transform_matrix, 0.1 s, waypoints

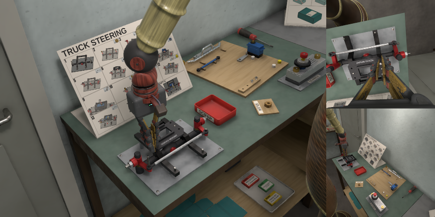R 435 444 957, -1 0 -100, 5 100 0, 7. Base. Camera -200 773 1621, 68 -40 -61, -55 -83 -7
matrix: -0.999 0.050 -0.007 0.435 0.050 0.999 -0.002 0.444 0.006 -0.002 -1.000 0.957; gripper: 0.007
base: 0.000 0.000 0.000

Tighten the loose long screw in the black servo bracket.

matrix: -0.999 0.050 -0.004 0.436 0.050 0.999 0.000 0.444 0.004 0.000 -1.000 0.957; gripper: 0.013
base: 0.001 0.000 0.000
